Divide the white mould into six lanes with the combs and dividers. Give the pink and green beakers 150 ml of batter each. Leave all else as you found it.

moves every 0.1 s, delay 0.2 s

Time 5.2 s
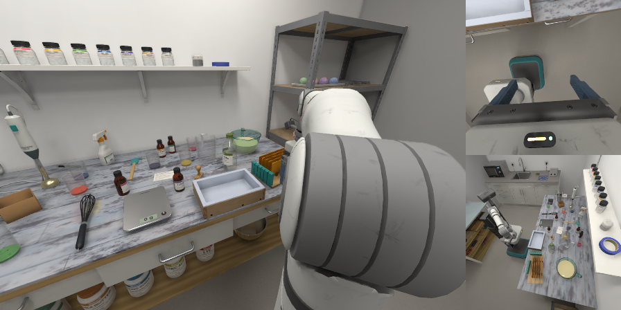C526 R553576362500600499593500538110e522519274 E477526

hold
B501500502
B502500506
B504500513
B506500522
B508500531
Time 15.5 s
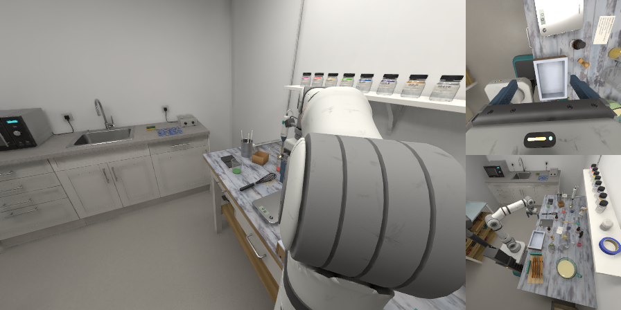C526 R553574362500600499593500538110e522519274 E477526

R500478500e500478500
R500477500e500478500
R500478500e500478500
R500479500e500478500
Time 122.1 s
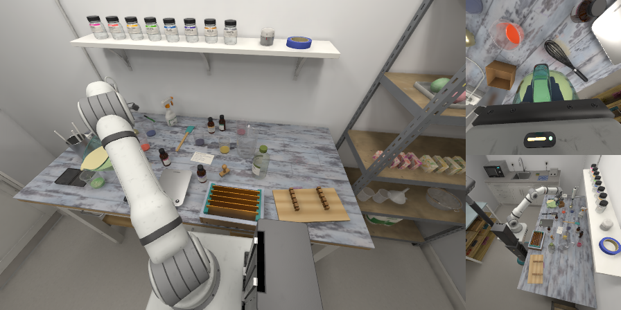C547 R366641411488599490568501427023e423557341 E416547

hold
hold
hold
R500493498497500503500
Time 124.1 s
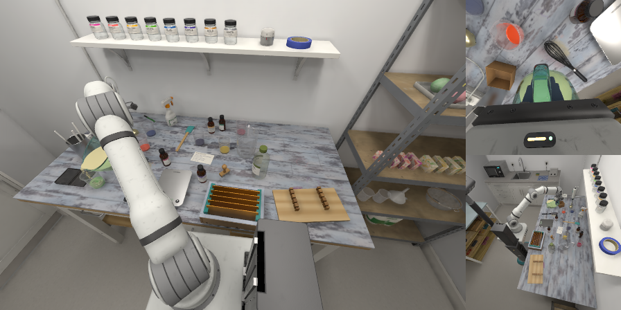C547 R366640410489599491568501427023e422557340 E416547

hold
hold
hold
hold
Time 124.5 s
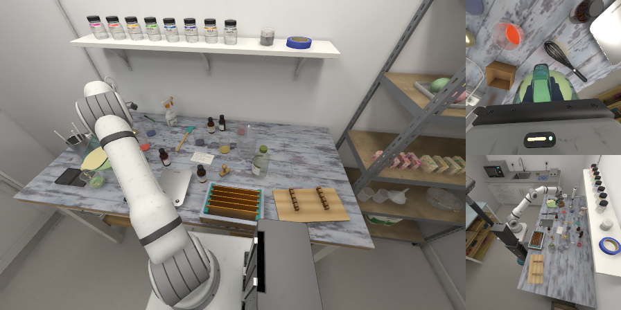C547 R366640410490599491568500427023e422557340 E416547

hold
hold
hold
hold
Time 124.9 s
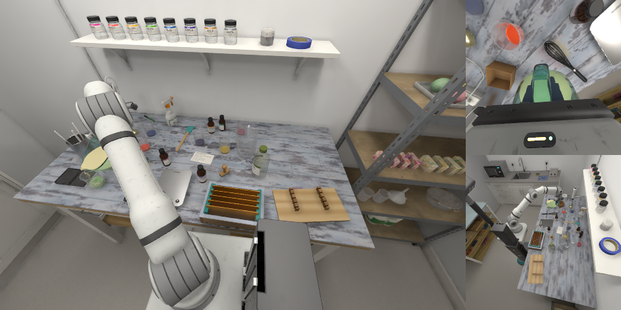C547 R366640410490599491568500427023e422557340 E416547

hold
hold
hold
R500493498498500503500
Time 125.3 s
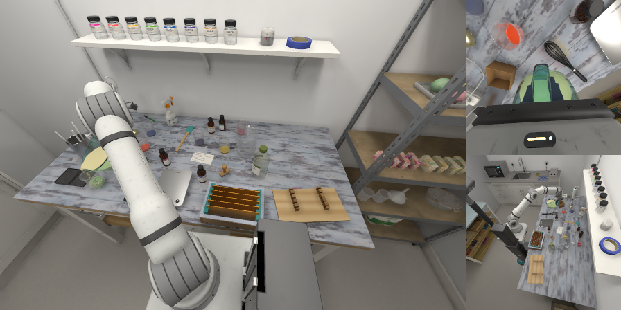C547 R366640410489599491568500427023e422557340 E416547

R500492498
R500491497
hold
hold
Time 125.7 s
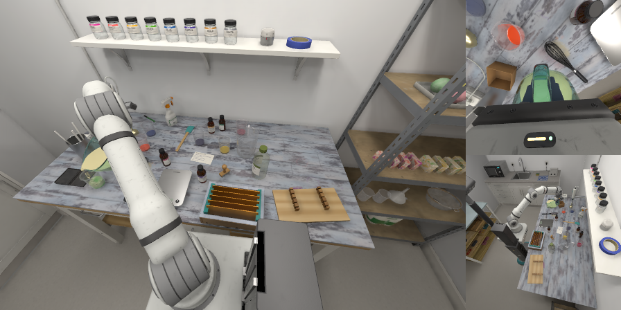C547 R366640410490599492568501427023e422556340 E416547

hold
hold
hold
hold
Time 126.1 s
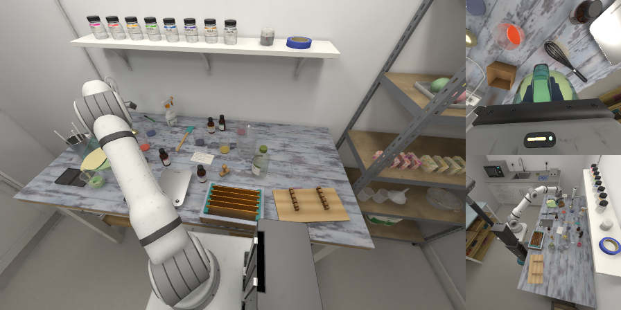C547 R366639410490599492568501427023e422556340 E416547

hold
hold
hold
hold
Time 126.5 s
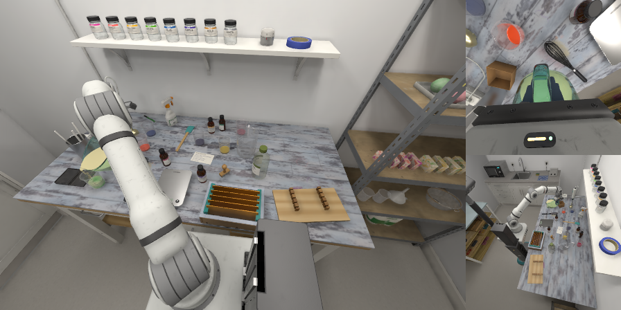C547 R366639410490599492568501427023e422556340 E416547

R501494498497501503500
R500493498
R500493498497500503500
R500493498
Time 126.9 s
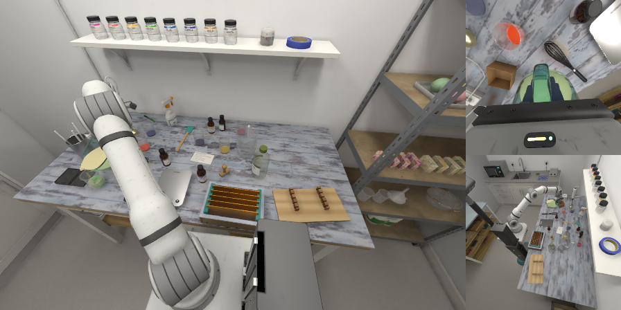C547 R366639410491599493568501427023e422556339 E416547

hold
hold
hold
R500493498497500504500
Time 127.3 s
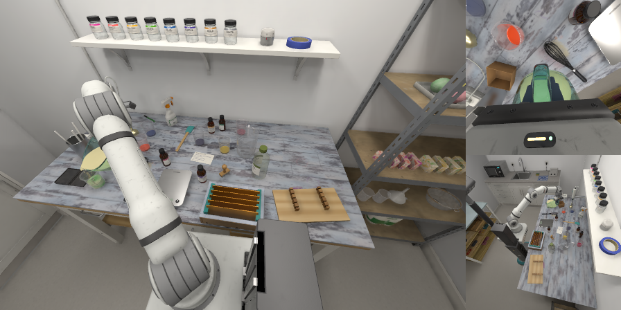C547 R366639410491599493568500427023e422556340 E416547

hold
hold
hold
hold
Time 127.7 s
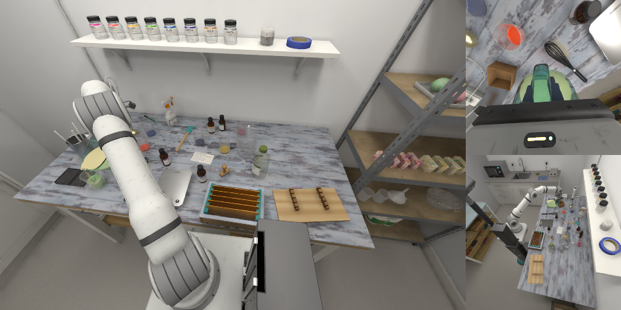C547 R365639410491599493568501427023e422556339 E416547

hold
R501493498497500503500
hold
R500493497
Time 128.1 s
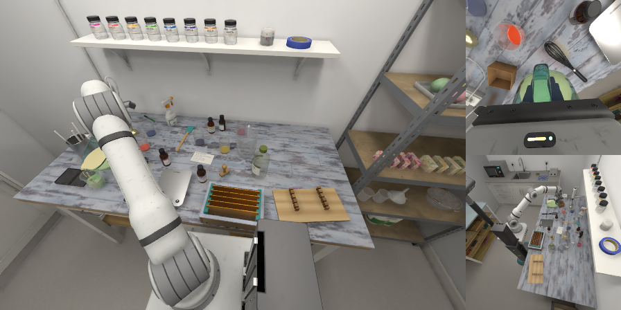C547 R365639410491599493568501427023e422556339 E416547

hold
hold
hold
hold
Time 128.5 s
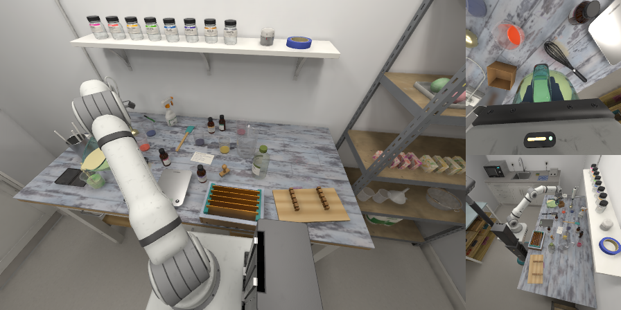C547 R365639410492599493568501427023e422556339 E416547

hold
hold
hold
hold
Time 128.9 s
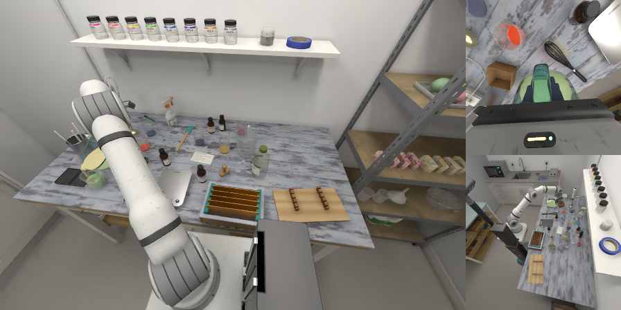C547 R365639410492599493568501427023e422556339 E416547

hold
R500493498497500503500
hold
hold
